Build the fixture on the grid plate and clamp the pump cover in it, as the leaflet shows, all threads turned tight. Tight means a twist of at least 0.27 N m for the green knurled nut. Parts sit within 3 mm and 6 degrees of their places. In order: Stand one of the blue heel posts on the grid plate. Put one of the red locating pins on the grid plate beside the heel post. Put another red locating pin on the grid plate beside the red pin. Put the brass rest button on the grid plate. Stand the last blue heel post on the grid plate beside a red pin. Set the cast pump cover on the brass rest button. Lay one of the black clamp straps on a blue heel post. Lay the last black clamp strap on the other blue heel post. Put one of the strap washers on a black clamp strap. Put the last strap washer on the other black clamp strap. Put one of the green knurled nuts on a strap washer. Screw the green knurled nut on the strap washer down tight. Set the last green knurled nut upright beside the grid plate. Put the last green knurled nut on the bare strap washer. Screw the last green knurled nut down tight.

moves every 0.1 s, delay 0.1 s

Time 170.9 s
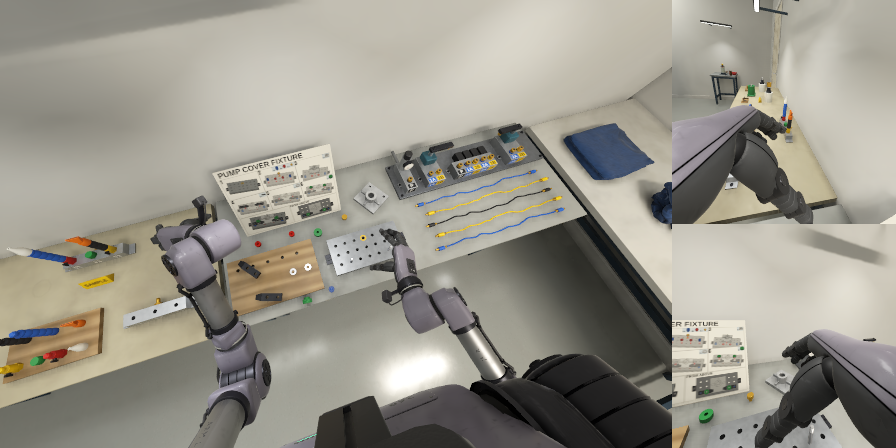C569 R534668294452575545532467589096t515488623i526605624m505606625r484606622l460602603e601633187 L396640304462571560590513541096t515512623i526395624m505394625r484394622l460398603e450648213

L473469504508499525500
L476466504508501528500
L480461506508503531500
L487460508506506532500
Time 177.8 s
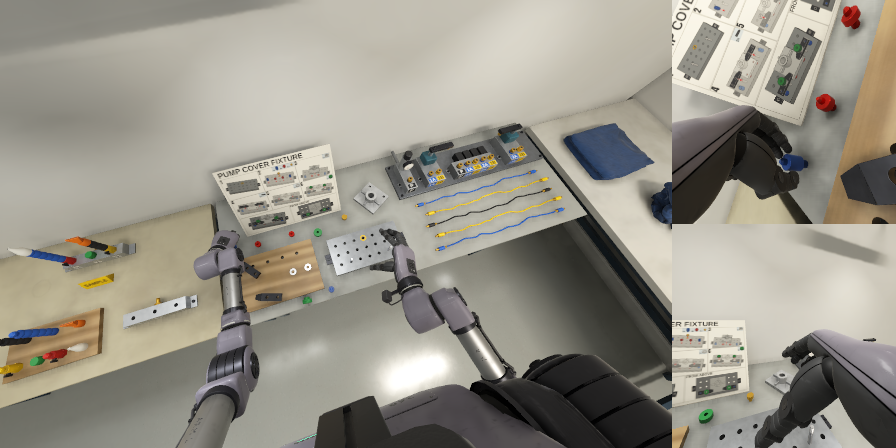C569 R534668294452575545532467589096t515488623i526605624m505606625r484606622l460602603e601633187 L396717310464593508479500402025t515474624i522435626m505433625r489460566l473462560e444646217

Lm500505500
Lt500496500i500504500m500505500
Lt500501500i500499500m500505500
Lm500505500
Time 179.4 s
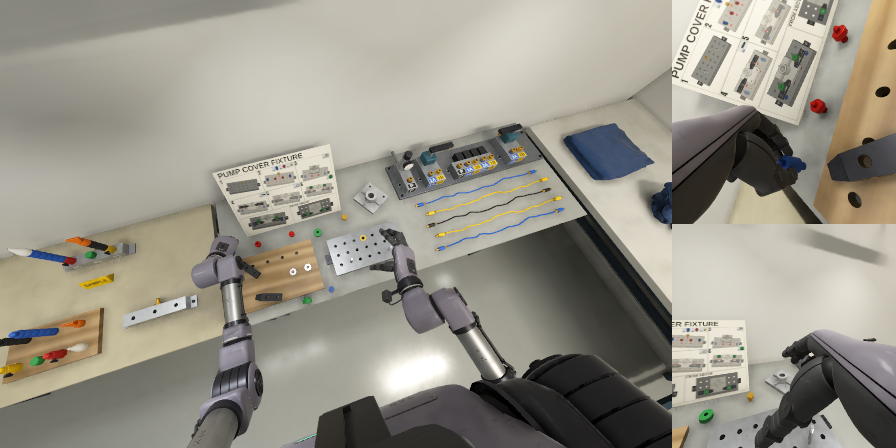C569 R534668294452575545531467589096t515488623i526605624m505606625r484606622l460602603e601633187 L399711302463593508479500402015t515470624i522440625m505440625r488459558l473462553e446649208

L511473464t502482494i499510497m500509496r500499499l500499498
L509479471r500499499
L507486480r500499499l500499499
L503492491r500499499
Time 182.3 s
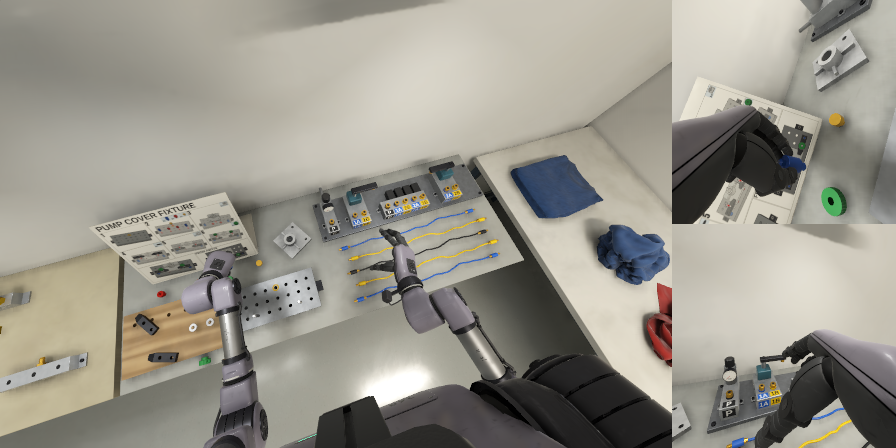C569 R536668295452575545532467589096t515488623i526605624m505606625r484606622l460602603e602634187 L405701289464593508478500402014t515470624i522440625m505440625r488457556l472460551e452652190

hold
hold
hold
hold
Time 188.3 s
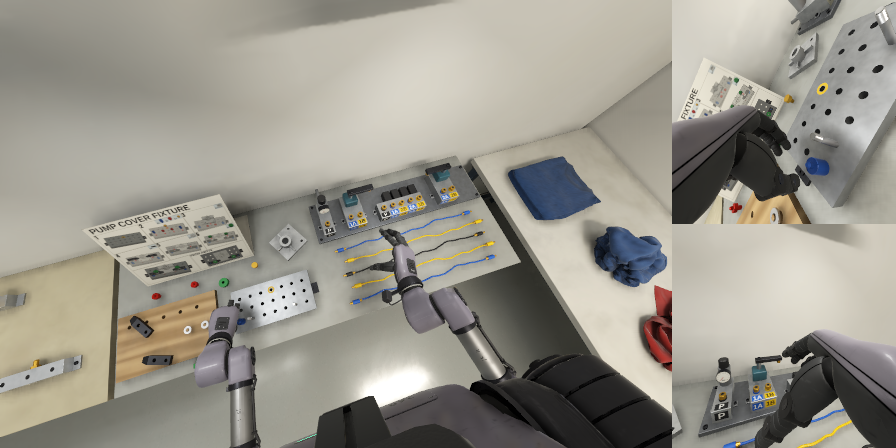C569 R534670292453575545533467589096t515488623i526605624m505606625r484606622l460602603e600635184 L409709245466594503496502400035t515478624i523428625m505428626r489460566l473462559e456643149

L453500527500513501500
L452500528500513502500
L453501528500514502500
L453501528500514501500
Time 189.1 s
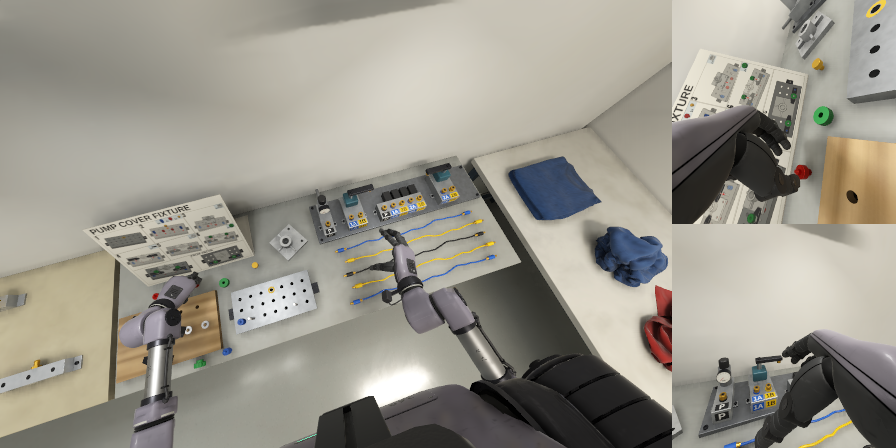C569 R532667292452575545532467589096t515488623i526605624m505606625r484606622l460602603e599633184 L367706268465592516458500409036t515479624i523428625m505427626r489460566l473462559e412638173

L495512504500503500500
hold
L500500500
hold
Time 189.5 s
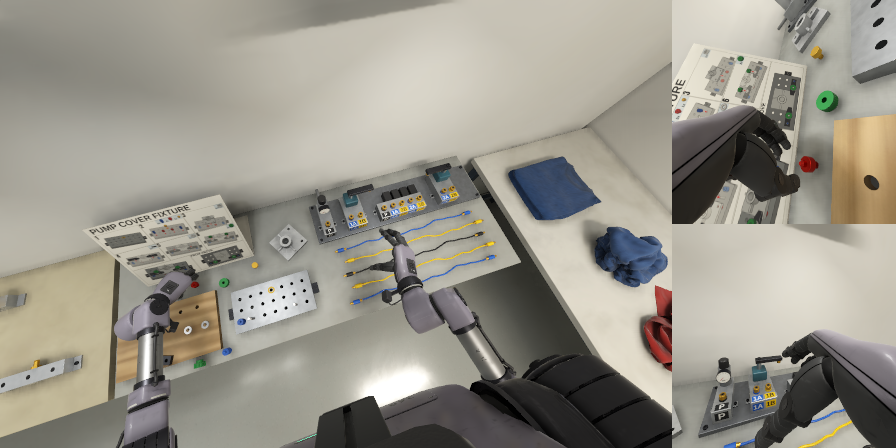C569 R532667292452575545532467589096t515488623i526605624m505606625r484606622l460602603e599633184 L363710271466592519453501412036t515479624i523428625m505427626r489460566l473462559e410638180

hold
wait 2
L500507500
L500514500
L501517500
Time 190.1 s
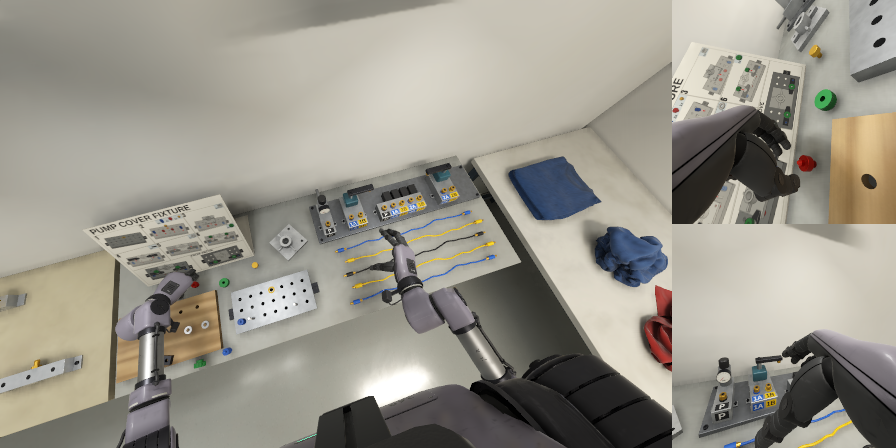C569 R532667292452575545532467589096t515488623i526605624m505606625r484606622l460602603e599633184 L363712271466592519453500412036t515479624i523428625m505427626r489460566l473462559e410638180

L501517499t500498500i500502500m500503500
L500516500t500495500i500505500m500506500
L500513500
L500507500t500495500i500505500m500506500
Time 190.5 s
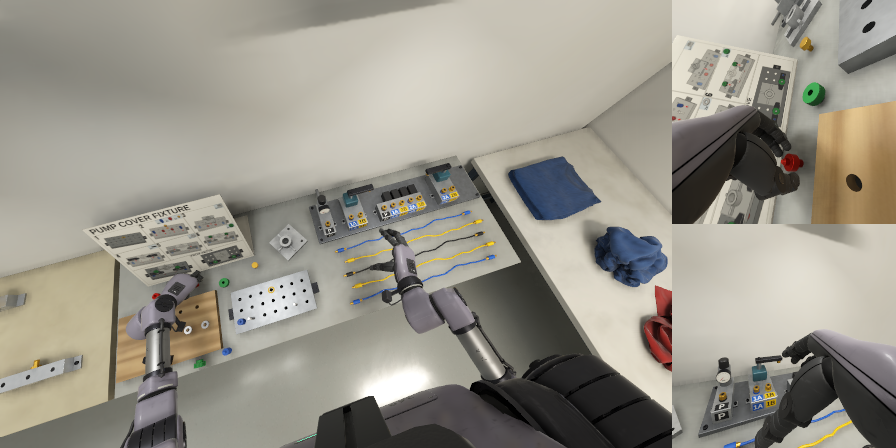C569 R532667292452575545532467589096t515488623i526605624m505606625r484606622l460602603e599633184 L363719271466592519453500412030t515476624i522431625m505431626r489460566l473462559e412640185

Lt500496500i500505500m500506500
Lt500496500i500505500m500506500
Lt500496500i500505500m500506499
Lt500501500i500505500m500501499
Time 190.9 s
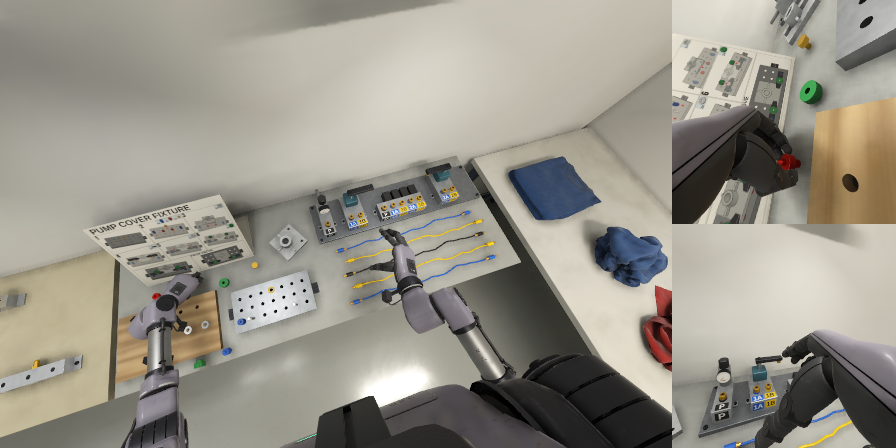C569 R532667292452575545532467589096t515488623i526605624m505606625r484606622l460602603e599633184 L363720271466592519453500412020t515472625i522436625m505437626r489460566l473462559e412640186

Lt500498500i500501500m500502499
Lt501490497i500503498m500505498r500500499l500500499
Lt502483495i500505498m500508497r500500497l500500497
L500499500m500507497
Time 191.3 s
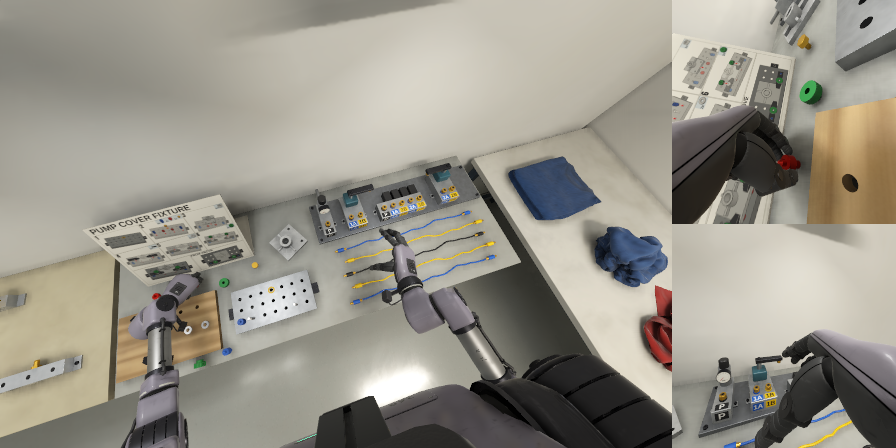C569 R532667292452575545532467589096t515488623i526605624m505606625r484606622l460602603e599633184 L363720271466592519453500412018t515471624i522438625m505438625r489460565l473462559e412640186

L502490499t501486496i500506498r500500497
L507480497i499507498m500508497r500500497l500500498
L521477492500502501500l500500498
L536479486500504500500t501485496m500509497r500500497l500500498
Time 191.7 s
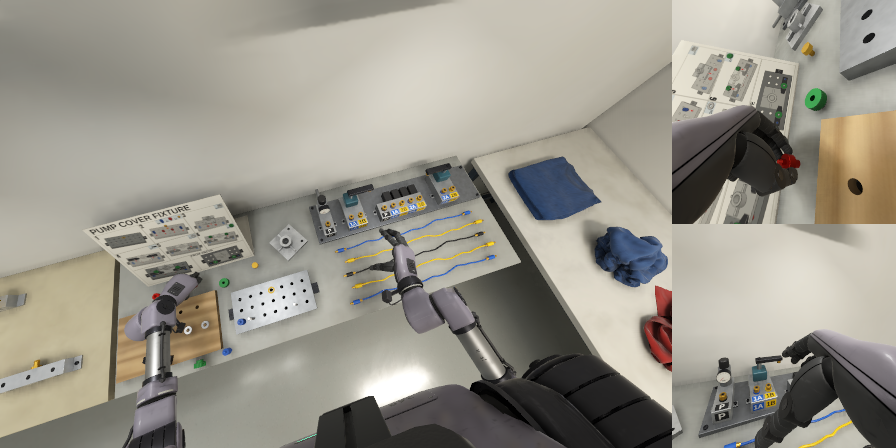C569 R532667292452575545532467589096t515488623i526605624m505606625r484606622l460602603e599633184 L365715270465592519453500412017t515470624i522438625m505438625r489460561l473462556e412640182

L545482483500505500500t501483495i499508497m500510496r500499497l500499498
L546482482500505500500t501482494i499509497l500499498
L547482483500505499500r500499498l500499498
L546483483500505499500r500499498l500499498
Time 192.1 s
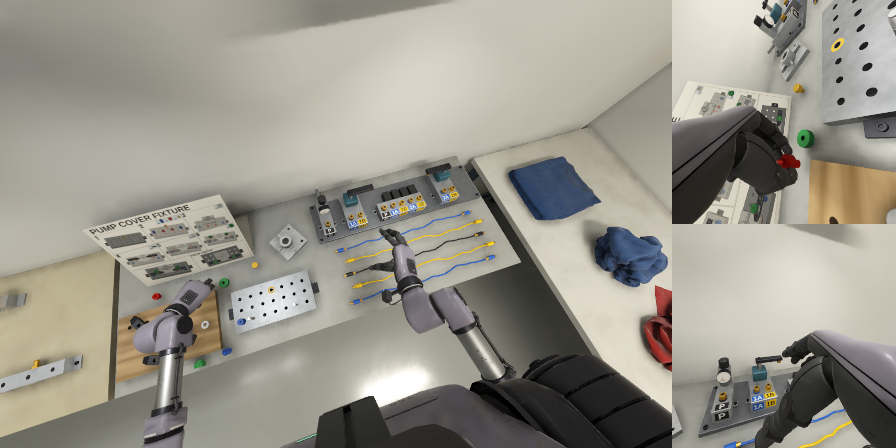C569 R532667292452575545532467589096t515488623i526605624m505606625r484606622l460602603e599633185 L384706263466592521447500415016t515470624i522438625m505439626r488459558l473461553e418639165

L546483483500505500500
L547483482500505500500
L546483482500505499500r500499499l500499499
L546483482500505499500
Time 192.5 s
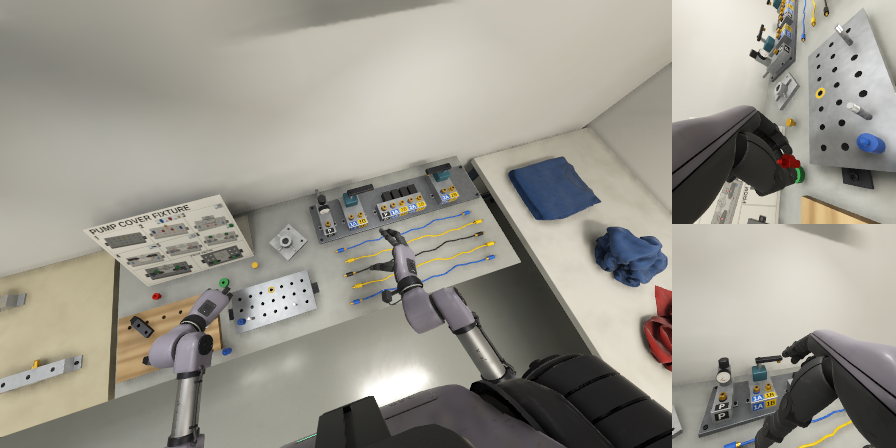C569 R532667292452575545532467589096t515488623i526605624m505606625r484606622l460602603e599633185 L404699256468592523441500419016t515470624i522438625m505439626r488458556l472460551e427638153

L547484483500505500500
L547487483500505500500
L545500483500505499500
L539516485500505499500
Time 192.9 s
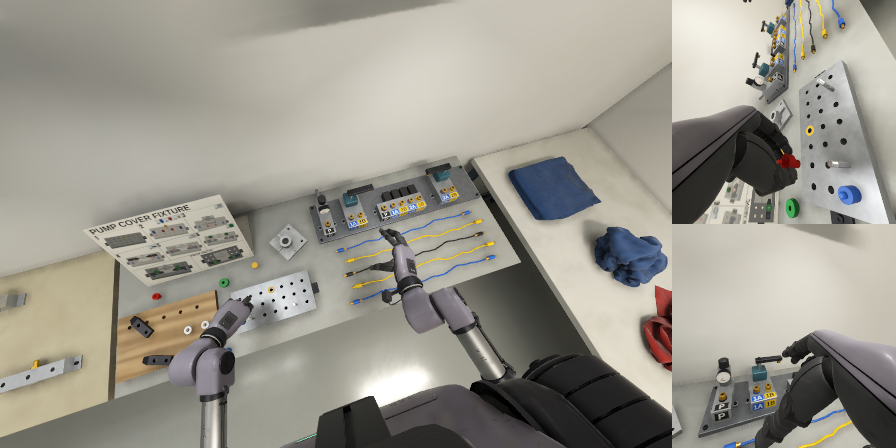C569 R532667292452575545532467589096t515488623i526605624m505606625r484606622l460602603e599633184 L424693248469592526435500424016t515470624i522438625m505439626r488457556l472460551e445638144

L527533491
L514543496
L504538499
L500527499
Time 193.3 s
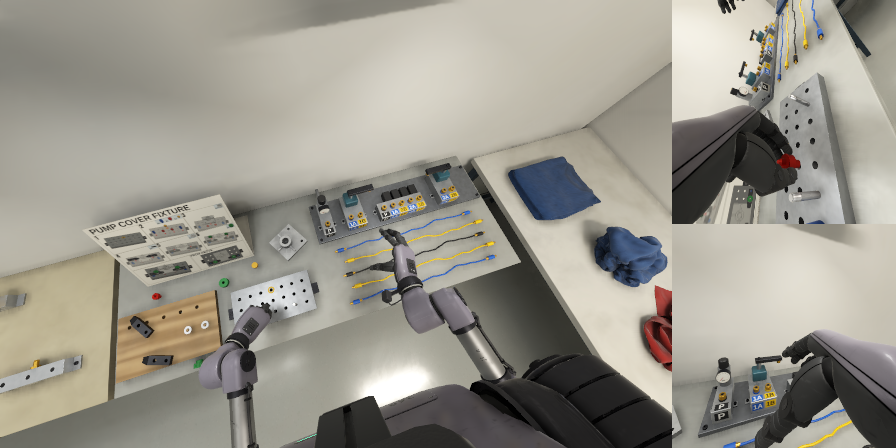C569 R532667292452575545532467589096t515488623i526605624m505606625r484606622l460602603e599633184 L434708245471592527433500426016t515470624i522438625m505439626r488457556l472460551e462639145

L499514500
L499504500
L500500500
hold
hold
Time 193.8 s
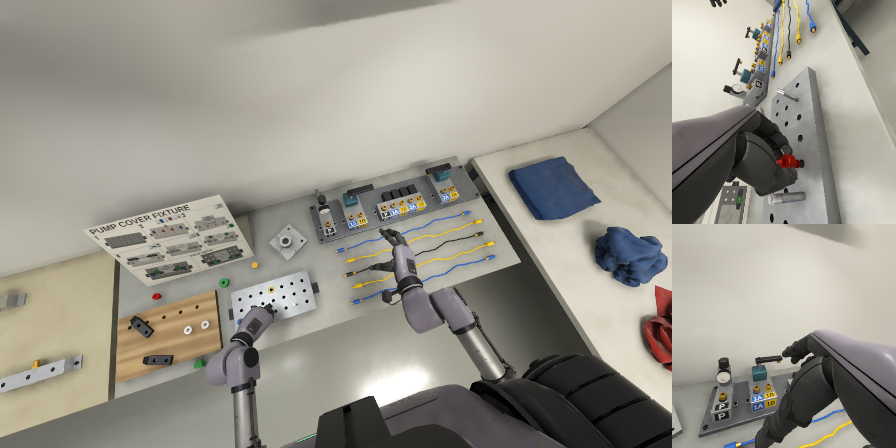C569 R532667292452575545532467589096t515488623i526605624m505606625r484606622l460602603e599633184 L434713244471592527433500426016t515470624i522438625m505439626r488457556l472460551e462640147

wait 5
L501501499
L501502499
L501503499
L500503500
L500504500
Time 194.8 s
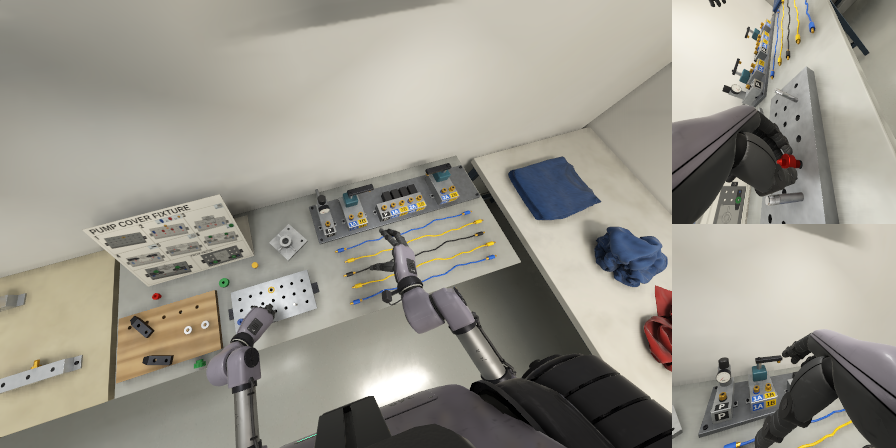C569 R532667292452575545532467589096t515488623i526605624m505606625r484606622l460602603e599633184 L434714244471592527433500426016t515470624i522438625m505439626r488457556l472460551e462640147

L500504500
hold
L500501500
hold
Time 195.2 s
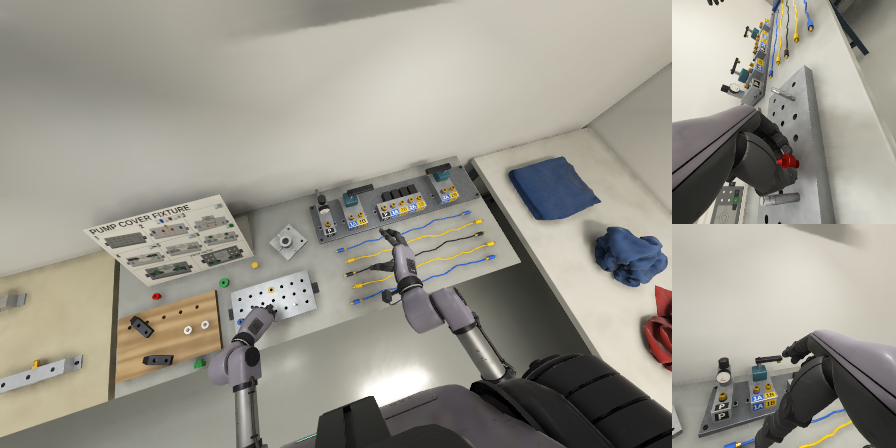C569 R532667292452575545532467589096t515488623i526605624m505606625r484606622l460602603e599633184 L434715244471592527433500426016t515470624i522438625m505439626r488457556l472460551e462640148

hold
L500502500t501487496i500506498m500508497
L500504500t500495499i500502499m500503499
L500504500t500501500i500499500m500499500
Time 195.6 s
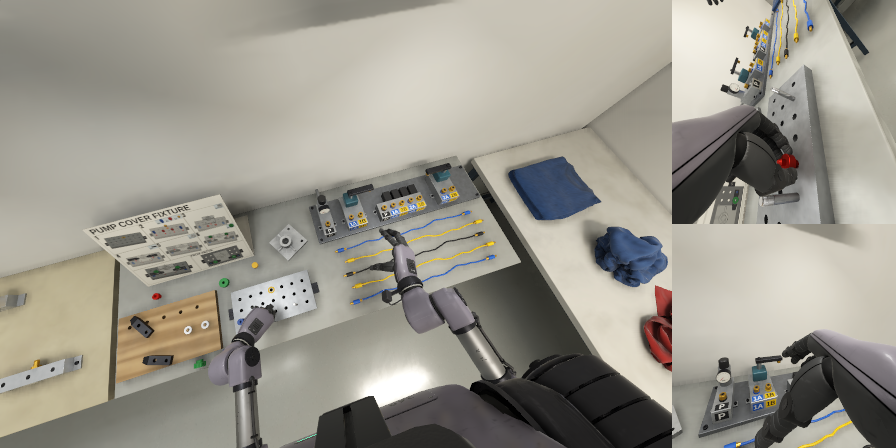C569 R532667292452575545532467589096t515488623i526605624m505606625r484606622l460602603e599633184 L434716244471592527433500426017t515470624i522438625m505439626r488457556l472460551e462641148

hold
Li500499500m500499500
Lt500500499i500499500m500499500
Lt500502500i500497500m500497500
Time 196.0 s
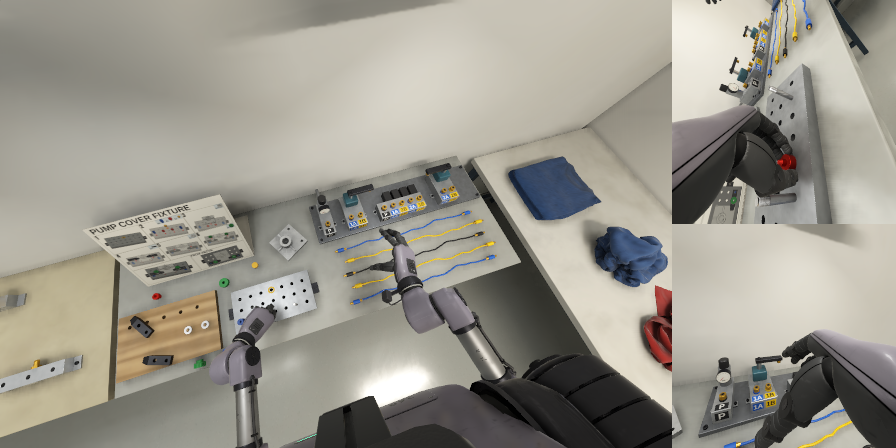C569 R532667292452575545532467589096t515488623i526605624m505606625r484606622l460602603e599633184 L434717244471592527433500426020t515472624i522437625m505437626r488457556l472460551e462641148

Lt500507500i501492500m500492499r500501503l500501502
Lr500501505l501502505
Lt500504500r500501505l501502506
Lr500501506l500502506
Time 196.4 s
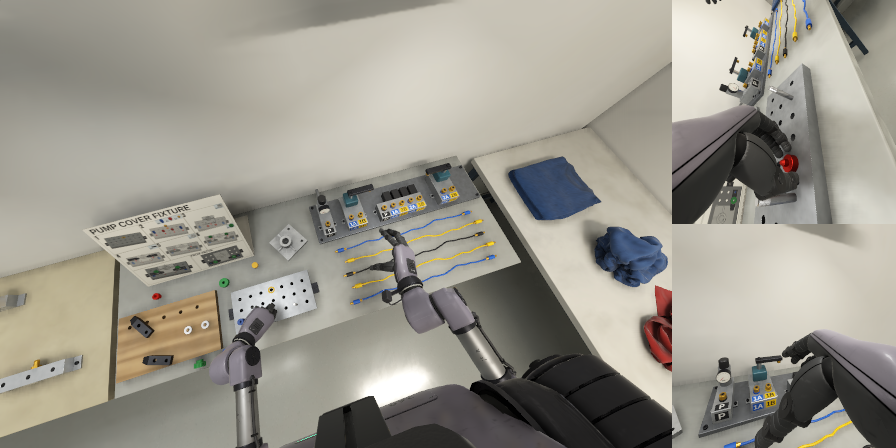C569 R532667292452575545532467589096t515488623i526605624m505606625r484606622l460602603e599633184 L434717244471592527433500426032t515477624i523430625m505430625r488458558l472461553e462641148

Lr500501505
Lr500501504l500500503
Lr500501503
Ll500500501
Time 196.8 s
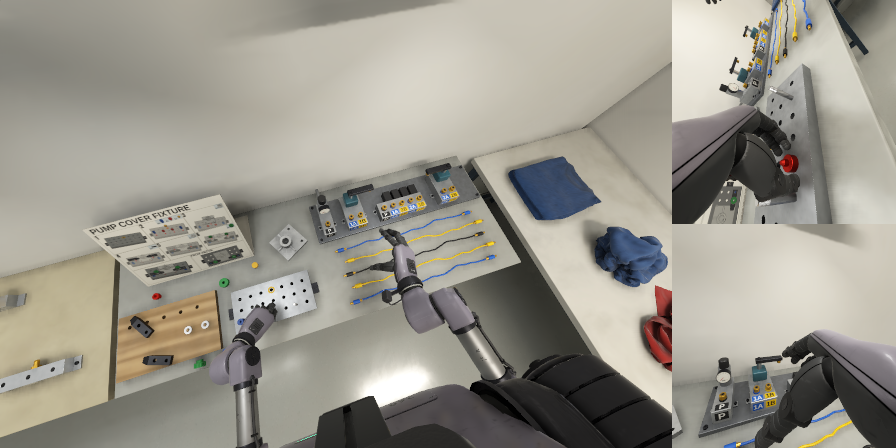C569 R532667292452575545532467589096t515488623i526605624m505606625r484606622l460602603e599633184 L434717244471592527433500426034t515478624i523429625m505428625r489460565l473462559e462641148

hold
L500498500
L500488500
L499477500t500501500i500499500m500499500
L493465501500499500500
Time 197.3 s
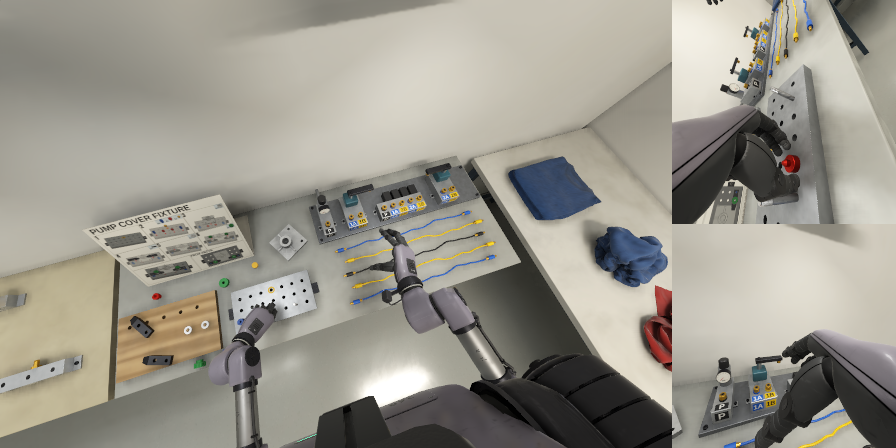C569 R532667292452575545532467589096t515488623i526605624m505606625r484606622l460602603e599633184 L434715244471592527433500426035t515478624i523428625m505428625r489460566l473462560e462640147

L484460503500496499500
L469470505500492498500
L456485507499488498500
L449496509499486498500
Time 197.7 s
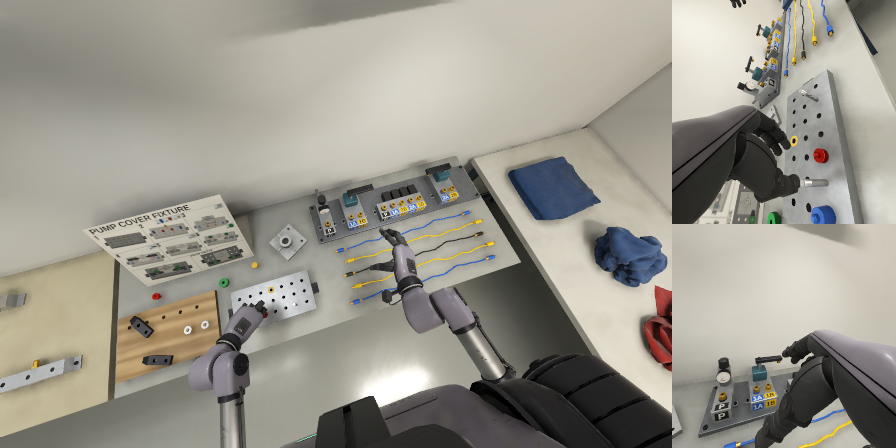C569 R532667292452575545532467589096t515488623i526605624m505606625r484606622l460602603e599633185 L428700245471592525437501422036t515479624i523428625m505428625r489460566l473462560e453638143

L448501510500485498500
L448504509500485497500
L447505509499485497500
L446504509499485498500
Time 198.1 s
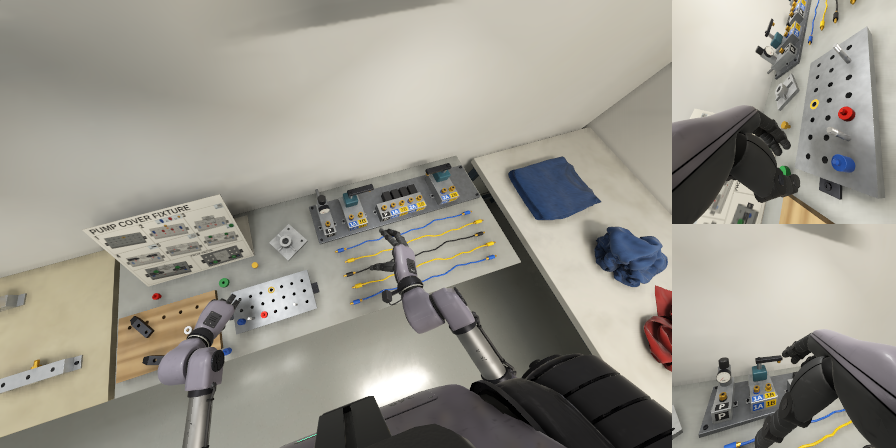C569 R532667292452575545532467589096t515488623i526605624m505606625r484606622l460602603e599633185 L406700249471594517455503411036t515479624i523428625m505428625r489460566l473462560e432636145

L447504510500485498500
L448504509500485498500
L448504509499485498500
L448504509499486498500
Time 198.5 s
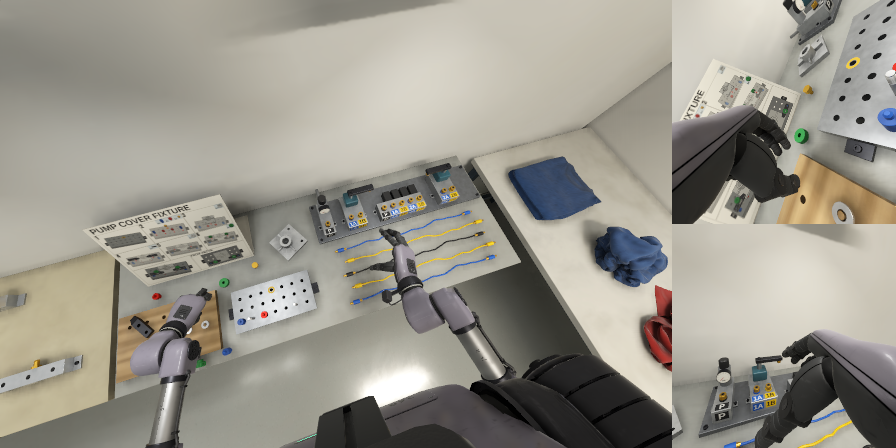C569 R532667292452575545532467589096t515488623i526605624m505606625r484606622l460602603e599633185 L385701252472595511474503404036t515479624i523428625m505428625r489460566l473462560e417633152

L449505509499486498500
L448505509499485498500
L447504509499485498500
L447504509499485498500
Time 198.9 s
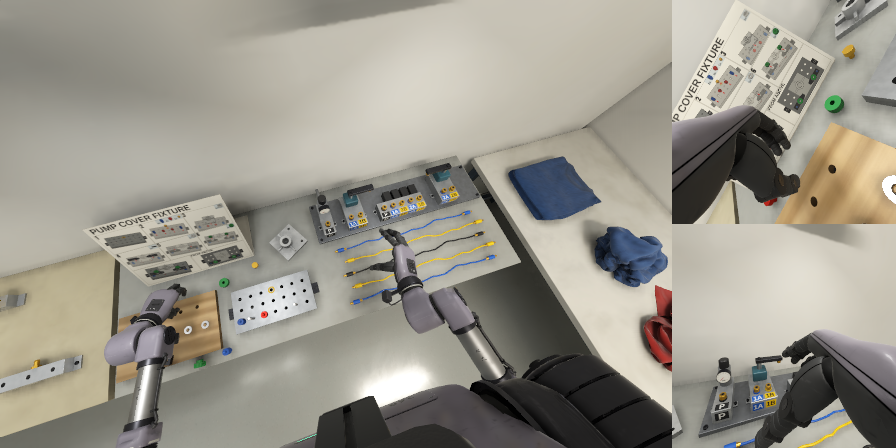C569 R532667292452575545532467589096t515488623i526605624m505606625r484606622l460602603e599633184 L363703255474596504495502400036t515479624i523428625m505428625r489460566l473462560e408633163

L447505509500485498500
L449505509500486498500
L451506509499486498500
L466511507499490499500
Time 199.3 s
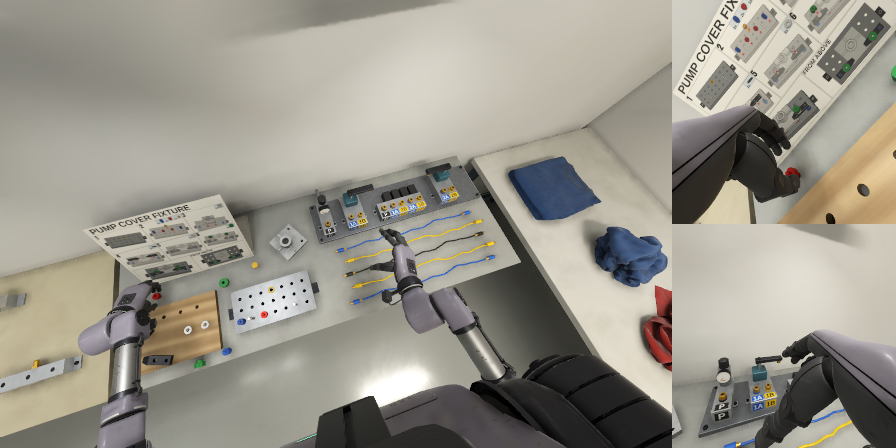C569 R532667292452575545532467589096t515488623i526605624m505606625r484606622l460602603e599633184 L338705259478598497520501402036t515479624i523428625m505428625r489460566l473462560e402633179

L483516504499495500500
L495513501
hold
hold
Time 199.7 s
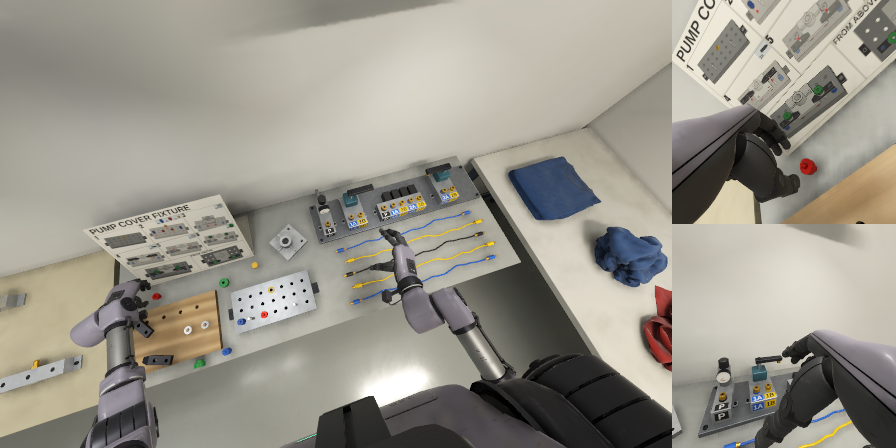C569 R532667292452575545532467589096t515488623i526605624m505606625r484606622l460602603e599633184 L328710261480598494529500404036t515479624i523428625m505428625r489460566l473462560e401632193

L501501500
hold
hold
hold
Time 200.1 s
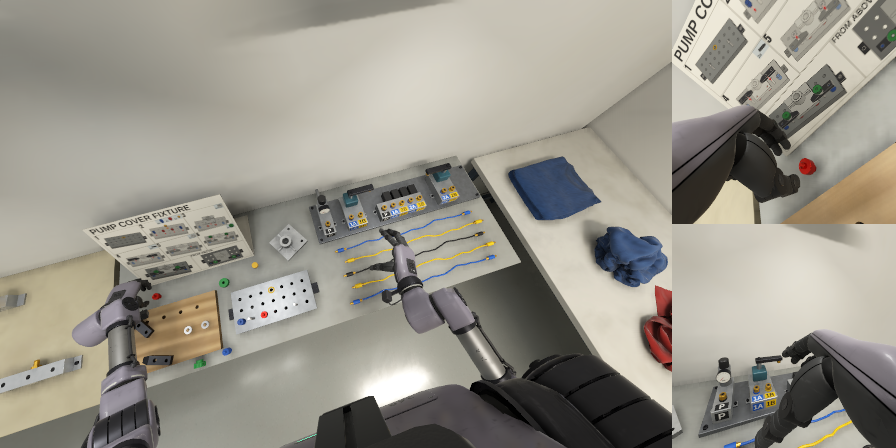C569 R532667292452575545532467589096t515488623i526605624m505606625r484606622l460602603e599633184 L328710261480598494529500404036t515479624i523428625m505428625r489460566l473462560e401632193

L502507500
L504514499500499499500
L504517499
L502517500t500499500m500502500
L501516501t500495500i500503500m500505500
